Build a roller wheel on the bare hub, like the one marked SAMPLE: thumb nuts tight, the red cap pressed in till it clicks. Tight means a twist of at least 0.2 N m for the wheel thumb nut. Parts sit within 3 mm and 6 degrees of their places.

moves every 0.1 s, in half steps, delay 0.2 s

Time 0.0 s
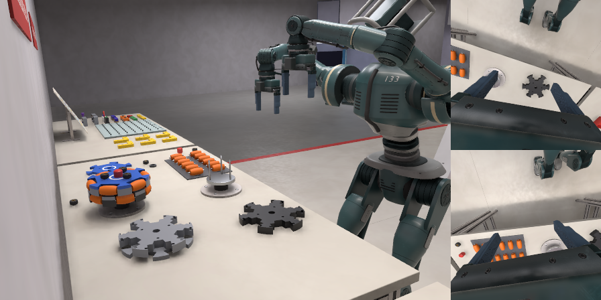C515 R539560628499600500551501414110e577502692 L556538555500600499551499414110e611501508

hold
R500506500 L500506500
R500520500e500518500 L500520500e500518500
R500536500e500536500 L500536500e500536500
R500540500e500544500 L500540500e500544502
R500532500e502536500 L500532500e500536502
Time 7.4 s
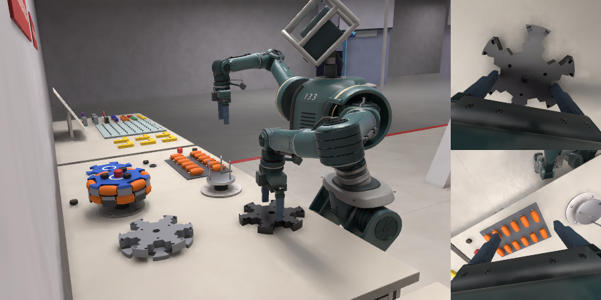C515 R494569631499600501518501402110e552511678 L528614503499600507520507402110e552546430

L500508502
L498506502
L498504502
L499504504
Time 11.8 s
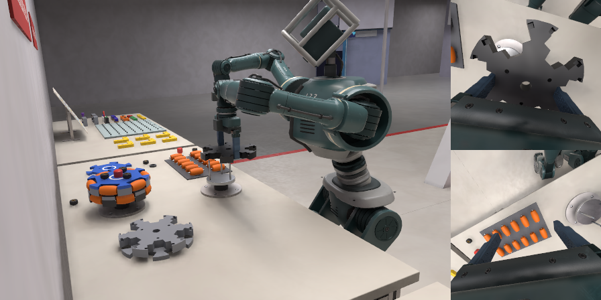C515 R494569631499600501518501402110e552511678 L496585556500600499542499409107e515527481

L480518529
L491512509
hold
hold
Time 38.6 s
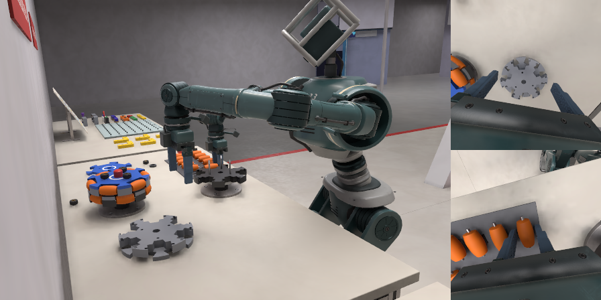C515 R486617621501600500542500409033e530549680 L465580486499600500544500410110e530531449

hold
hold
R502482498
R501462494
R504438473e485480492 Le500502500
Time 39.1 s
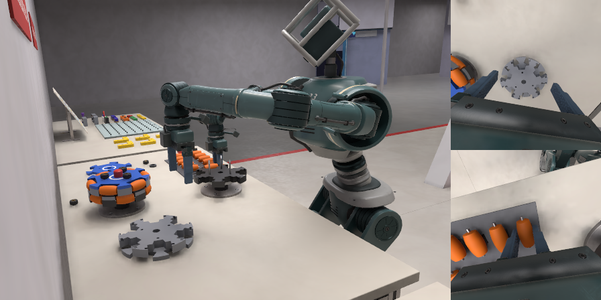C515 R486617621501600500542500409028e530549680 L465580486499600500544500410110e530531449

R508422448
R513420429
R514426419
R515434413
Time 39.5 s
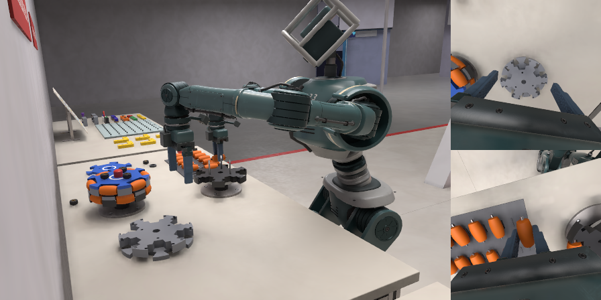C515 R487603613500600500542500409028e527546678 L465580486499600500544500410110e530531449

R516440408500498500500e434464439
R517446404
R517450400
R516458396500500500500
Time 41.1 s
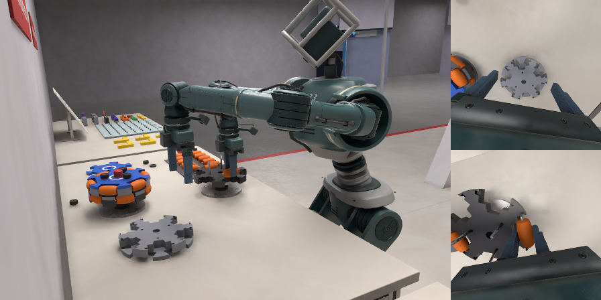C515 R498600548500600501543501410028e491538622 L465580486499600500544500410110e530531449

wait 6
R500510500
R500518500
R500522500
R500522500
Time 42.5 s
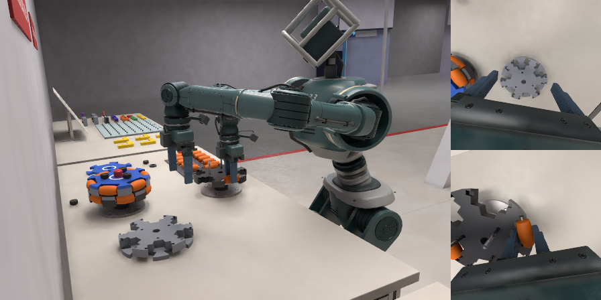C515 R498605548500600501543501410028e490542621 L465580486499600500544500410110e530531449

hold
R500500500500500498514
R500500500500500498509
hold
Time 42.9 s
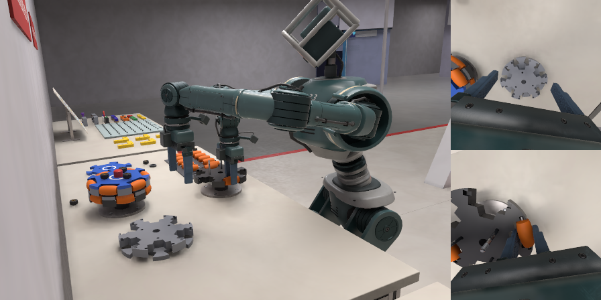C515 R498606548500600501543501410028e490542621 L465580486499600500544500410110e530531449

hold
R500492500
R500476500e502480498
R498452502
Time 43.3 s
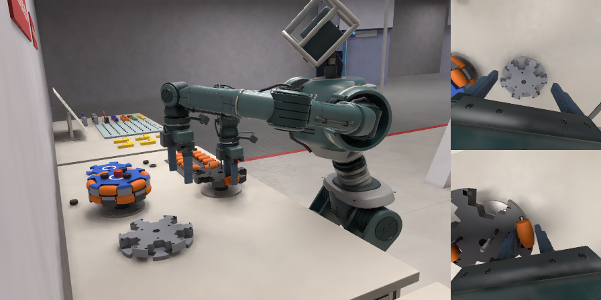C515 R498606548501600501543500410037e490542622 L465580486499600500544500410110e530531449

R497430505
R489416518500500500505
R479412536
R468426558
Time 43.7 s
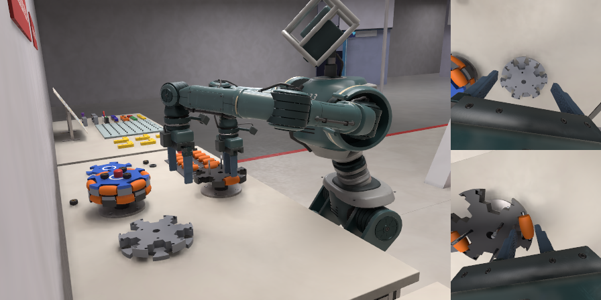C515 R498597548500600500543500410037e491537623 L465580486499600500544500410110e530531449

R457452577
R451480591e529496584
R448502595
R448518595
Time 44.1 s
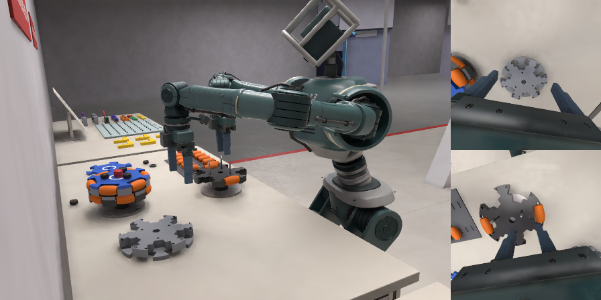C515 R492582560500600500543500410042e495531635 L465580486499600500544500410110e530531449

R450528593
R451536591
R451540589
R451544589500500502500
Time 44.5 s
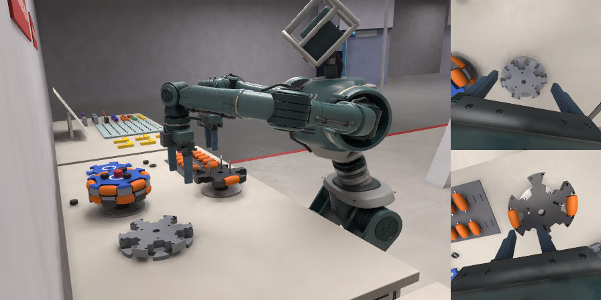C515 R481584580501600500543500410042e502535652 L465580486499600500544500410110e530531449

R453548588e535518545
R455550586
R454552584
R456554580500502500500
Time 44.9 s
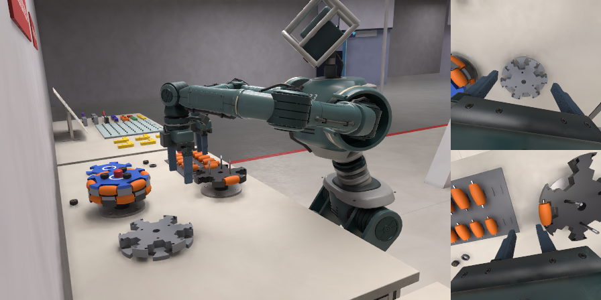C515 R471594599501600500543500410042e509541663 L465580486499600500544500410110e530531449

R457554577
R465544564
R476530542
R487516522
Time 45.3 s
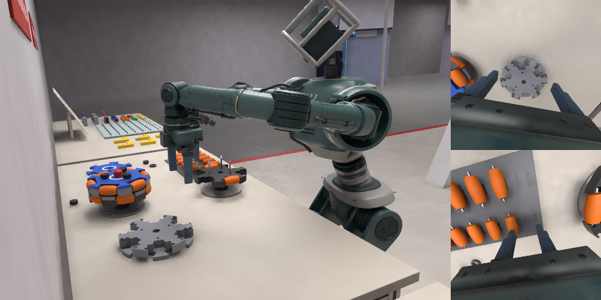C515 R461605616501600500543500410042e514546669 L465580486499600500544500410110e530531449

hold
hold
hold
hold
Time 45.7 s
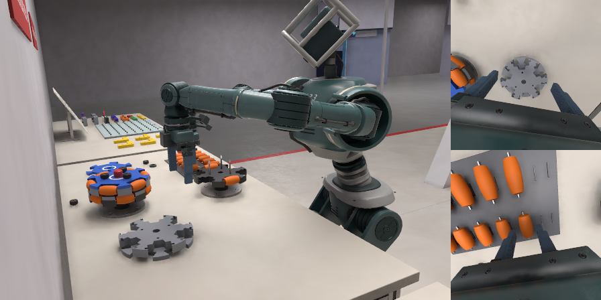C515 R458609623501600500543500410042e516547670 L465580486499600500544500410110e530531449

hold
R500518500
R502534500500502500500
R502540500
R500534498
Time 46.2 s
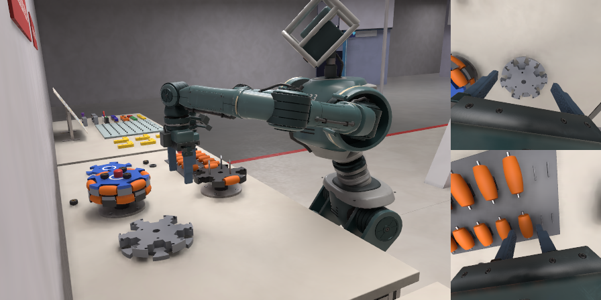C515 R458610622500600500543500410042e515548670 L465580486499600500544500410110e530531449

R500520500
hold
hold
R500500500498500500460
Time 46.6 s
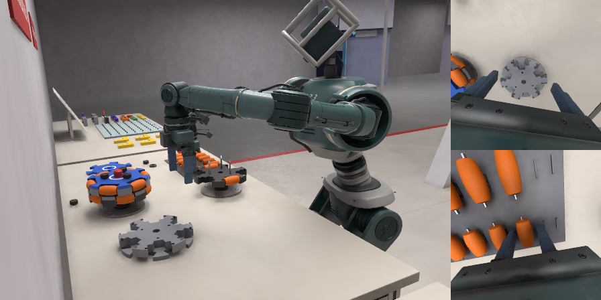C515 R458617622501600500542500409042e515550669 L465580486499600500544500410110e530531449

R500500500498500500460
R500500500500500500464
hold
hold
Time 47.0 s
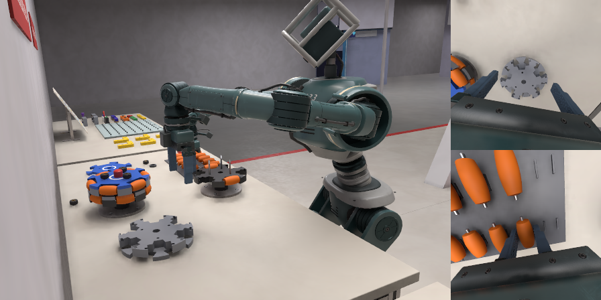C515 R458617622501600500542499409029e515550670 L465580486499600500544500410110e530531449

hold
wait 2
R500486498e500488502
R501472494
R508458472500506500500
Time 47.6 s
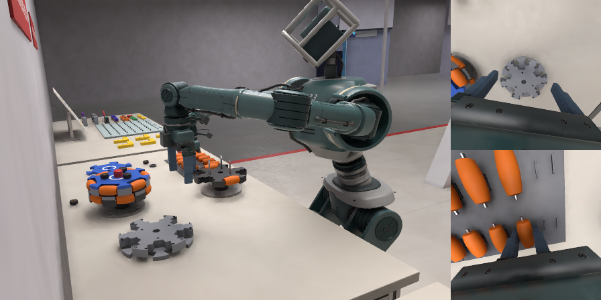C515 R458617622501600500542500409028e515550669 L465580486499600500544500410110e530531449

R514448447500514500500
R519438426500524500500
R521436416500534500500
R523438411500540500500
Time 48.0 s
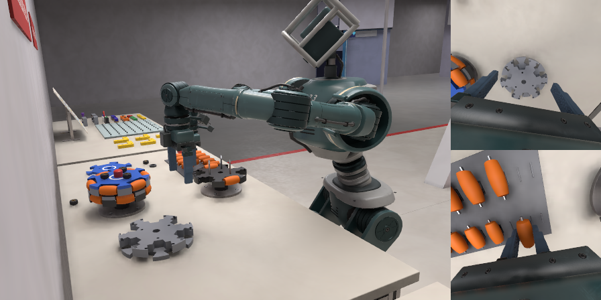C515 R460608615500600500535500406028e514547668 L465580486499600500544500410110e530531449

R522440409500542500500e462468453
R524444407500544498500
R526446405500544500500
R525452401500544500500
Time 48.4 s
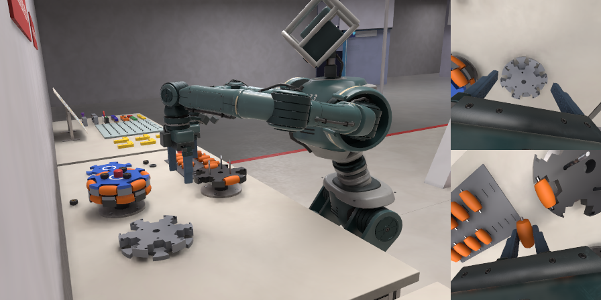C515 R465594596499600500507500400028e507542660 L465580486499600500544500410110e530531449

R527458399500544500500
R526468397500544500500e465472420
R526480397500544500500e471472419
R527504399500542500500
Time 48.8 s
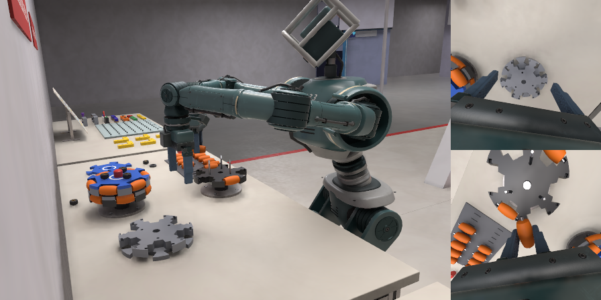C515 R471585574499600500475500403028e499536646 L465580486499600499544500410110e530531449

R526530405498538500500
R519560428498528500500
R511578456498518500500
R505568481
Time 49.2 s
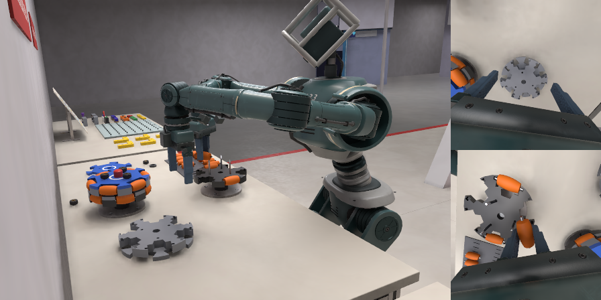C515 R476587553499600501448500415028e493533628 L465580486499600500544500410110e530531449

R501542494
R500518500500500500500
R500506500
hold
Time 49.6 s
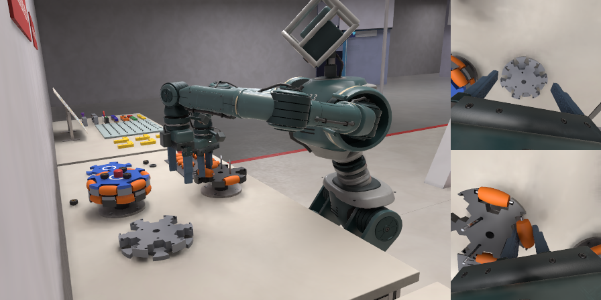C515 R477599549499600500444500417028e491539623 L465580486499600500544500410110e530531449

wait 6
R500508500
R502518500
R502524500e500504498
R502526500
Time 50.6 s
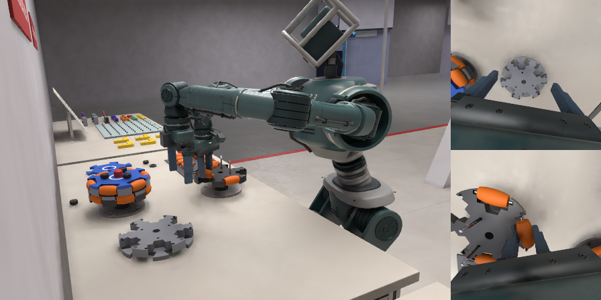C515 R477600549499600500443500418028e491540623 L465580486499600500544500410110e530531449

R500522500
R500516500
hold
hold
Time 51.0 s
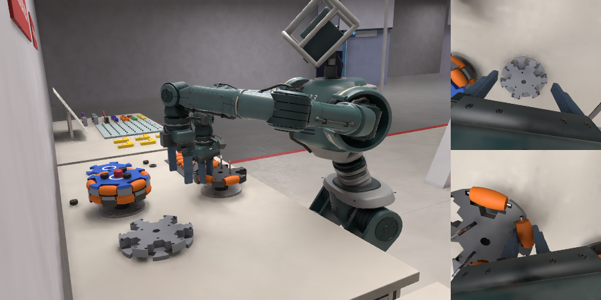C515 R477605549499600500444500417028e490542623 L465580486499600500544500410110e530531449

hold
R500500500500500498514
R500500500500500498509
R500500500500500500500
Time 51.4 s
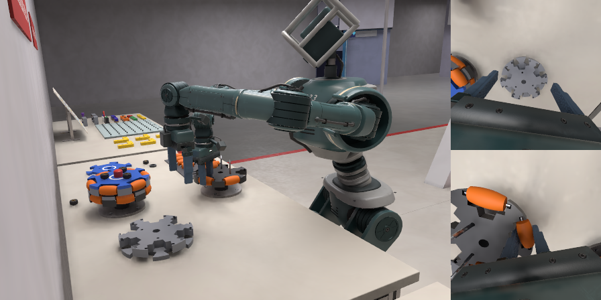C515 R477606549499600500444500417028e490542623 L465580486499600500544500410110e530531449

hold
R500490500
R500472500
R501446504500498500505
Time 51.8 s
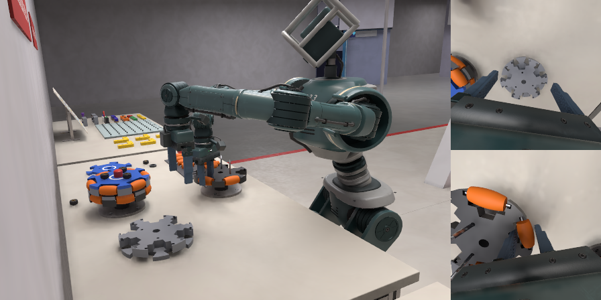C515 R477606549500600500444500417037e490542623 L465580486499600500544500410110e530531449

R500420510500492500500
R500406528500482500500
R503410556500470500500e519456556
R503432585500462500500
